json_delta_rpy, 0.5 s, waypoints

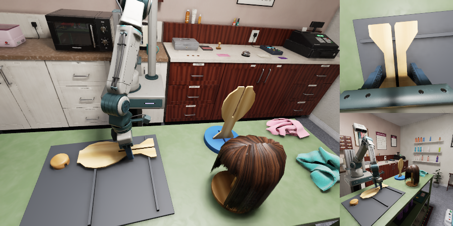R 505 48 851, -3 14 -99, 99 13 -1, 66. Base. Camera 970 113 1389, -79 14 -60, 11 99 8

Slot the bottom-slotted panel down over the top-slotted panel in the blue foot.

{"arm": {"position": {"x": 0.5, "y": 0.1, "z": -1.2}, "rotation": {"roll": -0.3, "pitch": -0.5, "yaw": 0.0}, "grip": 0.24}}
